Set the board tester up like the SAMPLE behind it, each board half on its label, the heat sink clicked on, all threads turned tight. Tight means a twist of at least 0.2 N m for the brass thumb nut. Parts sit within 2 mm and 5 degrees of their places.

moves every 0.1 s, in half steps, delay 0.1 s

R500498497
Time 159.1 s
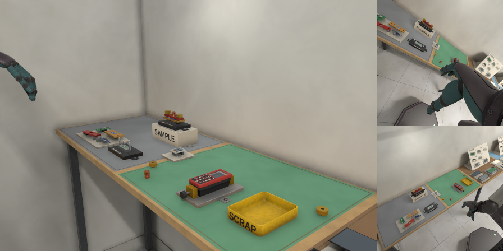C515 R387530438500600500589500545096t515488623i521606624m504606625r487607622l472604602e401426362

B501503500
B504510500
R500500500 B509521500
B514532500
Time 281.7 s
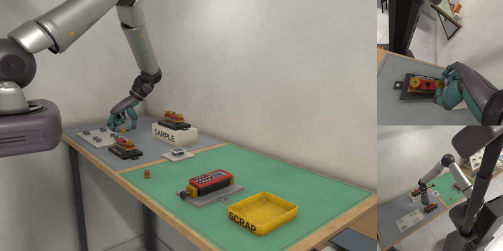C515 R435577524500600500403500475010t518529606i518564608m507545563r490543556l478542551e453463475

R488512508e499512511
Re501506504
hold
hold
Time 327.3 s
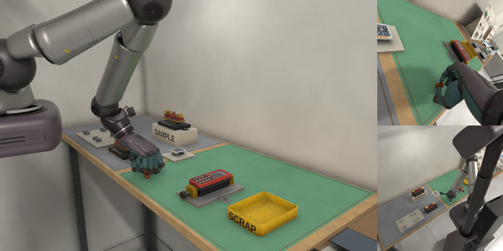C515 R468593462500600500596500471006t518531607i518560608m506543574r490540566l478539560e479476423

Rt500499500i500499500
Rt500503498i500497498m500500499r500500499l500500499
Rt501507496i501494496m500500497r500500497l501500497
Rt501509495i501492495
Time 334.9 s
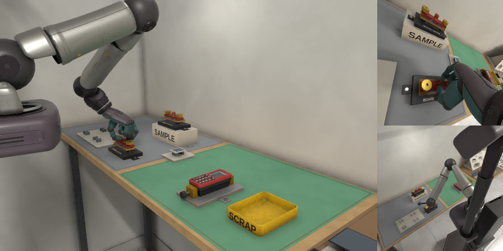C515 R440584517501600501599499513004t517535605i518561606m507546562r490544556l478542551e468479469

R503500500500500500500
R504500499498500501500
hold
R504502499
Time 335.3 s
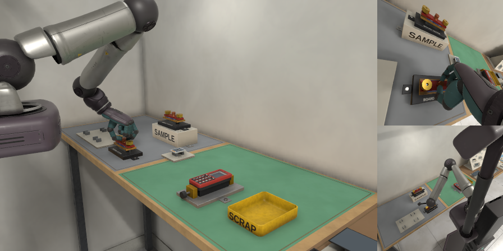C515 R440584517501600500599499513003t517535605i518561607m507546562r490544556l478542551e468478469

hold
hold
R500498497
Rt505530476i508468475
hold
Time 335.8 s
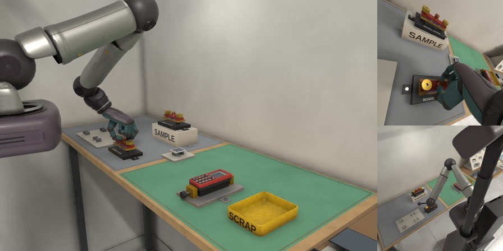C515 R439584517500600500599500513003t517535606i518561608m507546562r490544556l478542551e468478469

hold
R500498497
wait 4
Rt502519488i504479488
Rt500502499i500497499
Rt500498500i500502500
Rt500496500i499505499
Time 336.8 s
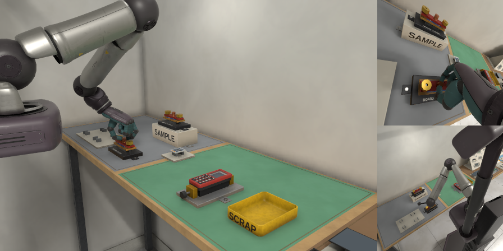C515 R440584517500600500599500513004t518535607i518561608m507546562r490544556l478542551e467478469

Rt499490500i499510500m500499502r500499502l500499501
Rt499486501i499510500m500499506r500499503l500498504
Rt499491501i499506500r500498506l501497504
Rt500497500m500500506r500499503l501499505
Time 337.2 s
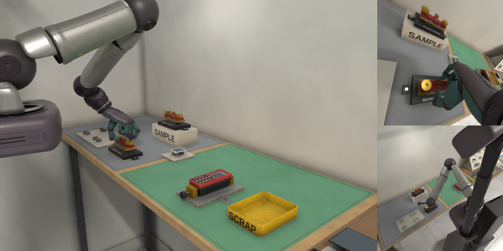C515 R440584517500600500599500513022t517521607i517572608m507544567r490542559l478540554e468478468

R499496498500498500500t500501499m500500506r500497504l500500503
R503490497500494500500i500499500m500499505r500498504l500500503
R504482499500482500500
R504476499500462500500m500500502l500500502
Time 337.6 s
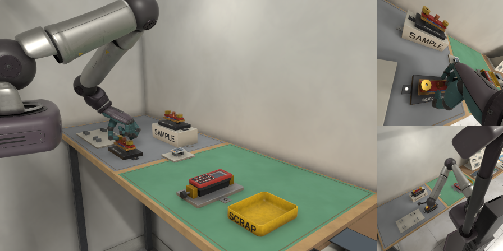C515 R440583517500600500599500515021t517522607i517572608m507544573r490540564l478539558e468478468

R501472502500440500500r500501502
R495470504500418500500e509452428
R492472509500402500500e512454416
R488476513500390500500e511456409
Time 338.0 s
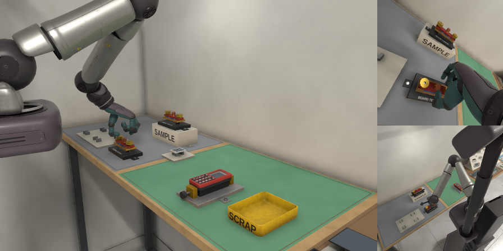C515 R440578518500600500584500555020t517522606i517571608m507544574r490541566l478540559e469469457

R484482519500386500500e508460414
R481488521501386502500
R483494523501390502500
R483498523501400502500
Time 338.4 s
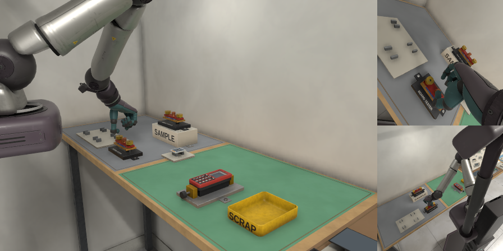C515 R437576522500600499534501594020t517522606i517571608m507544574r490541566l478540559e469463445

R484502522503418500500
R487506519501442502500
R491510513501464502500
R494510508
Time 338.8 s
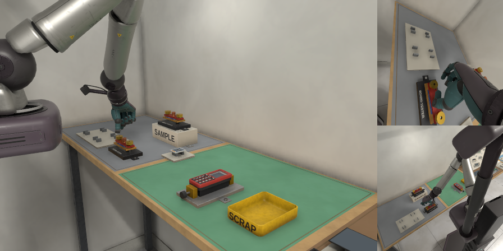C515 R435577525500600499496501600020t517522606i517571608m507544574r490541566l478540559e466459446

R497510503
hold
hold
hold
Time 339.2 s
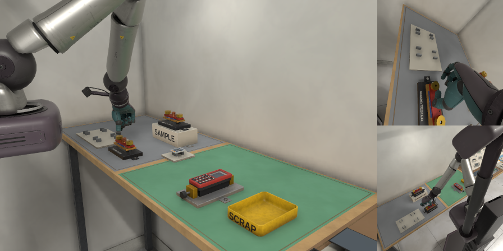C515 R435579526500600500493500600020t517522606i517571608m507544574r490541566l478540559e467461447

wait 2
R497508497502498499500
R495516497
R493526495e527540498
R495528497500498500500e527544501
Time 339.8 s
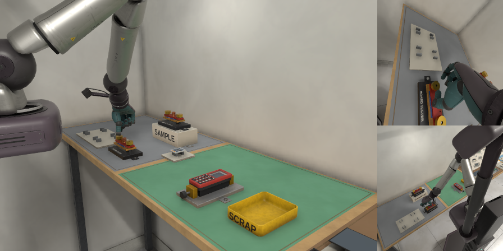C515 R434580526500600500492500600020t517522606i517571608m507544574r490541566l478540559e470464447

R497524497e521536500
R499516498e514524501
Re507512499
hold
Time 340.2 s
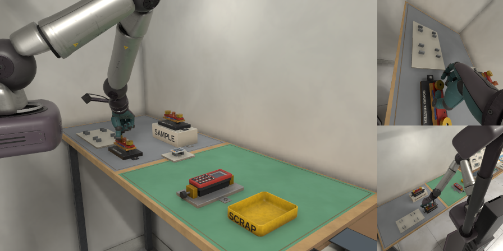C515 R434584526500600500491500600020t517522606i517571608m507544574r490541566l478540559e472469447

hold
hold
Rt501505500i501495500
hold
Ri500495500
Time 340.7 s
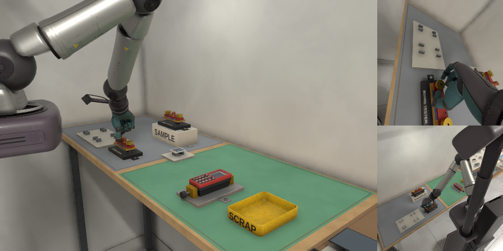C515 R434585526500600500492500600017t517524606i517569608m507544574r490541566l478540559e472469447

Rt500502500i500495500
Rt499497500i500495500
Rt499498500i500499500
Rt501512495i502488493m500500498r500500498l501500499
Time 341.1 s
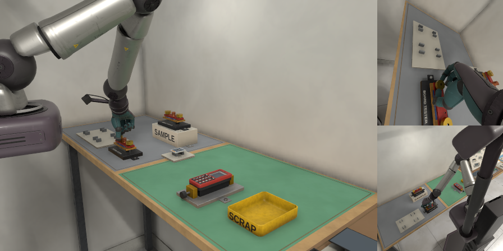C515 R434585526500600500491500600014t517525607i517564608m507544574r490541566l478540559e472469447

R499500496t503525488i505478485m500500497r500500497l501500497
Rt504528485i506475482m500500497
Rt504528484i506474480m500500497r500500497l501500498
R497500497500502500500t504531481i507471477m500500497r500500497l500500498
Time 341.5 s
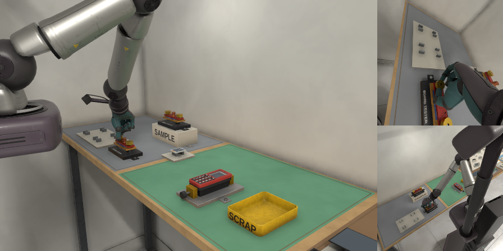C515 R434585526500600500491500600011t517528606i518564608m507544571r490540563l479540556e472469447

R499500498500516500500m500500497l500500498
R499500498500532500500m500500497r500500497l500500498
R499500498500554500500t504529481i507470476m500500497l500501498
R499500498502570499500m500500497r500500497l500501498
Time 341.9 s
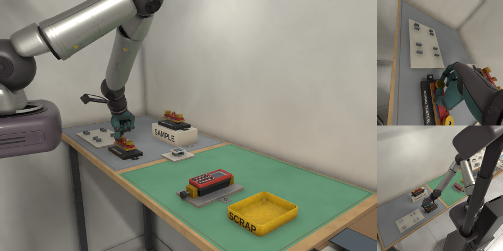C515 R434584525500600500506500600010t517530606i518565608m507544567r491540560l479540554e474471447

R499500498502580499500
R499500498502584499500m500500497r499501498l500501498e506548550
R499500498500584500500
R499500498500582500500e492542565
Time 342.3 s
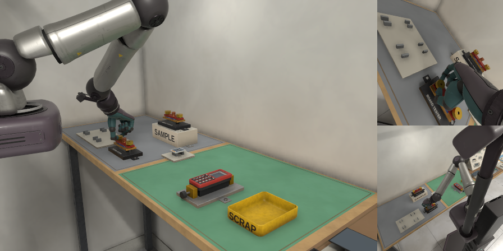C515 R434584525500600500549500587010t515530606i518565608m507544563r490541557l478541552e475479453

R500500497500568500500m500501499r500501499
R500500497500552497500
R502500499500538497500
R503500497499532498500t508528481r500502499
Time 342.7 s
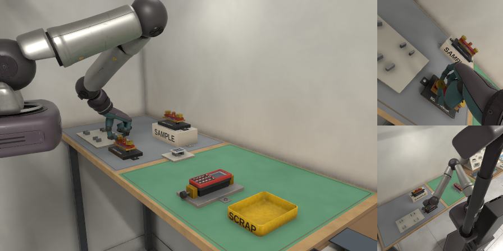C515 R433584525500600500574500567010t513530606i518566608m507545563r490542556l478542551e473483461

R503500497500530500500
R503500497500530500500e494518524
R500500497500532500500
R500500497500532500500
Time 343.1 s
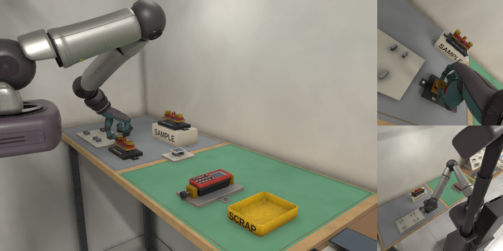C515 R433584525500600500584500555010t512530606i519565608m507545562r490543556l478542551e472485465

R502500499500530500500
R500500497500530497500
R500500497500530497500
R500500497499530498500t510528481
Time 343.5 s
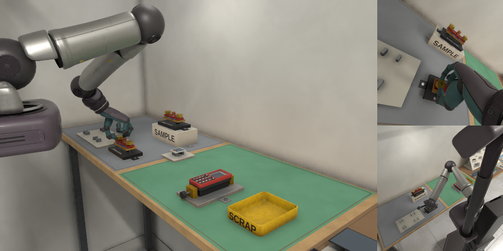C515 R433585525500600500591500541010t512531606i519565608m507545562r490543556l478542551e471487469

R500498497500494500500
hold
hold
hold
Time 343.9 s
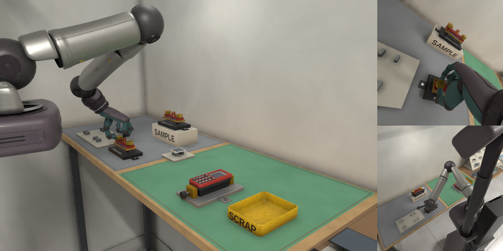C515 R433584525500600500590500543010t514530606i518565608m507545562r490543556l478542551e471486468

hold
Rt507521490i504478487
Rt502505498i501494498
Rt500498500i500501500
Rt500496500i500504500
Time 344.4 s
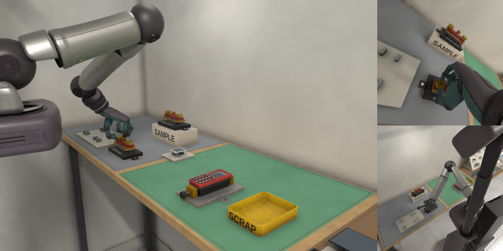C515 R433584525500600500590500543011t514529607i518565608m507545562r490543556l478542551e471486468

Rt499493501i499507500m500500501r500499501l500500501
Rt501493500i499506500m500499505r500498504
Rt502496500i499503500m500498507r500499503l501498505
Rt503499499m500498508r500498506l500499503
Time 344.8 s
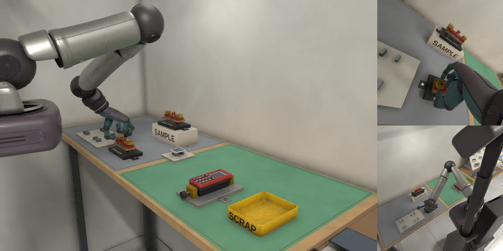C515 R433584525500600500590500543021t514522607i517572608m507544567r490542559l478541553e471486468

R499496498m500500506r500499504l501497504
R499482498500498500500i500499500m500501504r500500504l501498503
R500468494500488500500r500500502l501499503
R505458488501466502500r500500502e514460443
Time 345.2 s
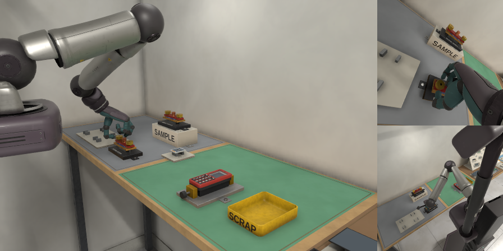C515 R433582525500600500590500544021t516522606i517571608m507544573r490541564l479538558e471484467

R513456478501442502500r500500502e524448405
R525462468500416500500m500500501r500500502l500500501e530440366
R533470458500398500500e524436339
R536482450500386500500l500501501e511434329
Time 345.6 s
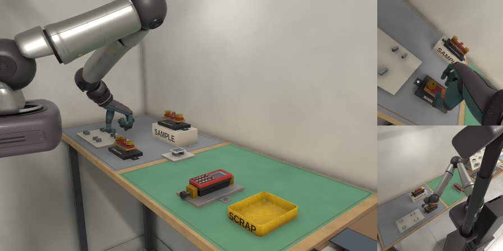C515 R437576521500600499565500576021t516522606i517571608m507544574r490541566l479538559e475475449

R536492447501384502500
R536498447503390500500
R535502451503406500500
R533506458503430500500
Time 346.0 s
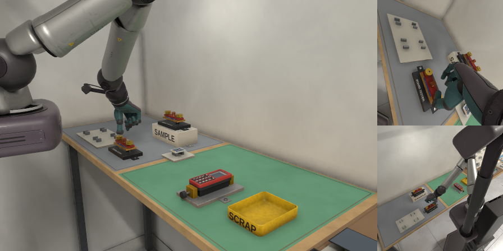C515 R443576513500600500508500600021t517522606i517571608m507544574r490541566l479539560e472463429

R527510466501454502500
R516512478
R506512489
hold
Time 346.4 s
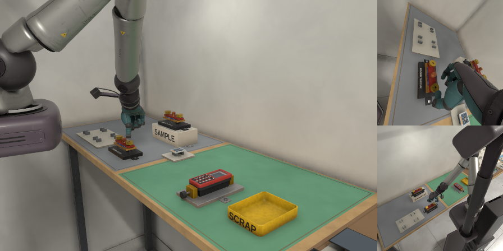C515 R446578509500600500488500599021t517522606i517571608m507544574r490541566l479539560e469459427

hold
hold
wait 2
R499510498500498500500e495508504
R500520497
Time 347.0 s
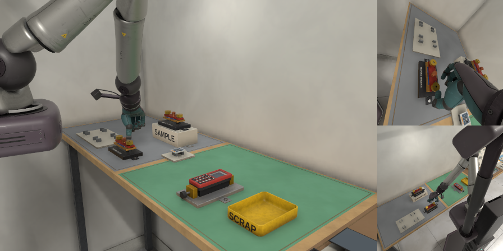C515 R447578509500600500488500599021t517522606i517571608m507544574r490541566l479539560e470459428

R500530497
R500530497
R499526498
R497518497
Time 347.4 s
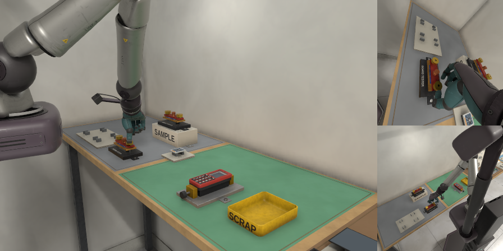C515 R447583509500600500487500599021t517522606i517571608m507544574r490541566l479539560e473465428

R497510497
hold
R499500498
hold
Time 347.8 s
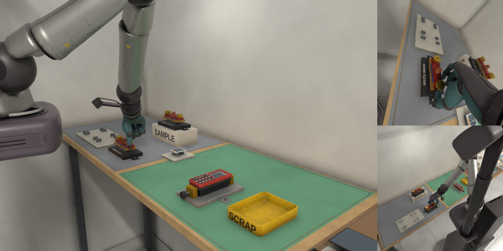C515 R447585509500600500487500599021t517522606i517571608m507544574r490541566l479539560e474467427

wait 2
Rt501505500i501495500
hold
Ri500495500
Rt500502500i500495500
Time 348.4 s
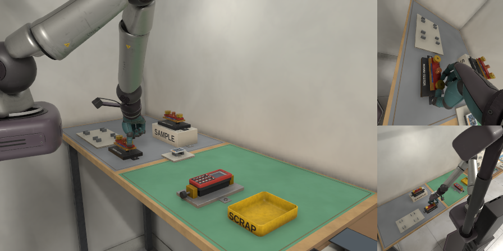C515 R447585509500600500487500599014t517526606i518566608m507544574r490541566l479539560e474467427

Rt499497500i500495500
Rt499498500i500499500
Rt501511496i502488494m500500498r500500498l500500499
Rt503525489i505478485m500500497r500500497l500500497
Rt504532482i507472477m500500497
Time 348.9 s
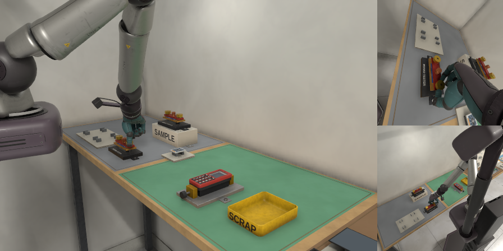C515 R447585509500600500487500599011t517527606i518563608m507544573r490541565l479539559e474467427

Rm500500497r500500497l501501497
R499500498500502500500t505533480i508469475m500500497r500500497
R499500498500514500500t505532480m500500497l501501498
R499500498500532500500i508468474m500500497r500500497l500500498
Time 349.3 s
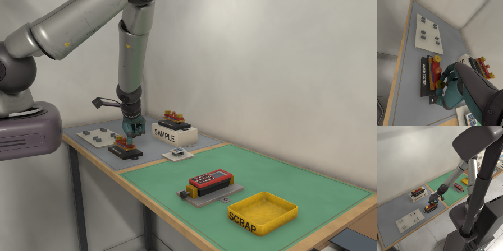C515 R447585509500600500487500599010t517530606i518565608m507544569r490541561l479540555e474467427

R500500500500552500500
R500500500502566499500m500500497r500500497l500500498e540586463
R500500500502560499500
R500500500502548499500m500500497r499501498l500501498
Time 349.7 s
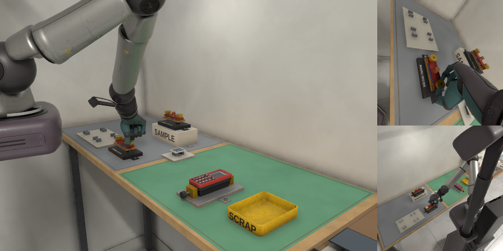C515 R447585508500600500515500599010t517530606i518565608m507544566r491541558l479540553e479477421

R500500500500538500500e517544501
R500500500500532500500
R500500500500530500500t505530480m500501499r500501499l500501499
R500500500500528500500
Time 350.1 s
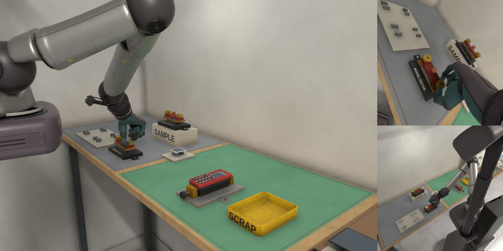C515 R447585508500600500535500594009t517530606i518566608m507544563r490541557l478541552e481483422

R500500500500530500500
R500500500500530500500
R500500500502530499500e509526519
R500500500502528499500
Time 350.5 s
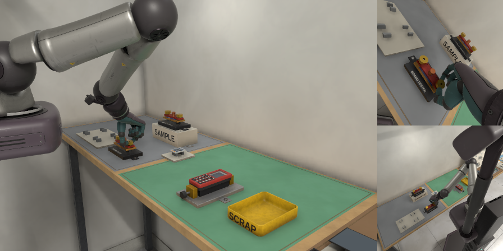C515 R446585508499600500550500587010t516530606i518566608m507545563r490542556l478542551e482486424

R500500500499528498500
R501500502499530498500
R501500502500530500500e505522527
R500500500500530500500
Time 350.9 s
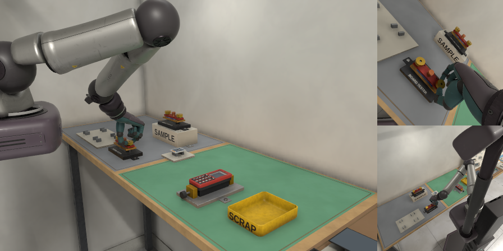C515 R446585508500600500562500578010t516530606i518566608m507545563r490542556l478542551e483489429

R502500499500530500500
R502500499500530500500
R502500499500530500500
R502500499500530500500e501522531
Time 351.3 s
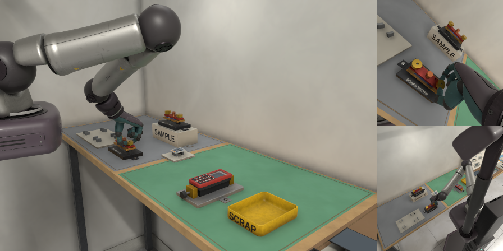C515 R446585508499600500574501568010t515531606i518566608m507545563r490542556l478542551e483492433

R502500499499530498500
R502500499499530498500
R499498498500498500500
hold
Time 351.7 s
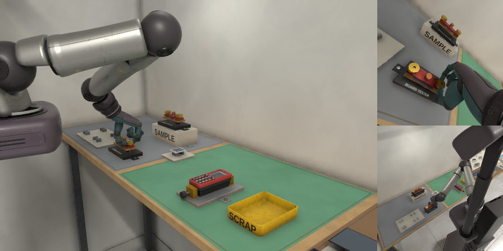C515 R446585508500600500583500556010t514531606i518566608m507545563r490542556l478542551e483494437

hold
hold
hold
Rt506525485i506471480r500501500
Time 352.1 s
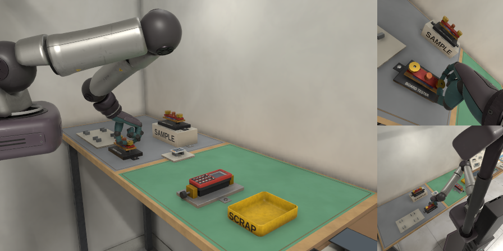C515 R446584508499600500579501561010t515530607i518566609m507545563r490543556l478542551e483493435

Rt502510495i502487494
Rt500499500i500501500r500499500
Rt500497500i500503500r500499500
Rt499495500i499506500
Rt499487501i498513499m500499505r500498502l500499501
Rt500488501i498510499m500498507r500499506l501498505
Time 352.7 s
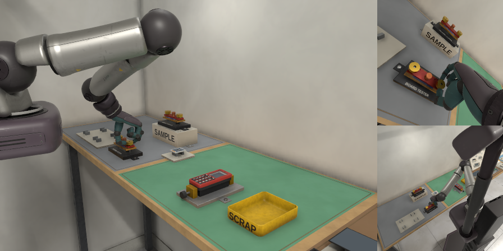C515 R446584508499600500579501561017t514526607i517570609m507545563r490542556l478542551e483493435

Rt500493500i499505499m500498508l500498504
Rt502498499m500500506r500500504l501498506
Rt501500499r500500502
Rm499501502r500500502l501500504
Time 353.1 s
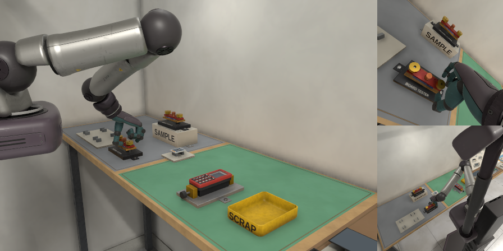C515 R446584508499600500579501561029t515516607i516578608m507543572r490540562l479539557e483493435

R500488497r500500502l500500502
R499474498m500500501r500500502
R497448500500498500500r500500502e493464482
R493428501500494500500e488450476
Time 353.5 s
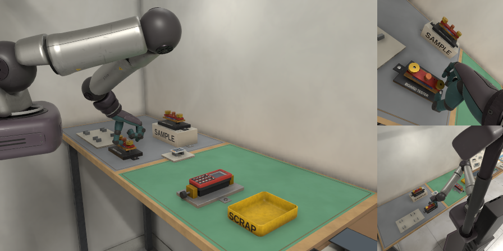C515 R446582508499600500579501561029t516516607i516578608m506544574r490540565l479539560e483490434

R488420505500482500500e486440462
R482422510502470499500e483442459
R478430514502460499500e483448456
R475438517502458499500e484456461
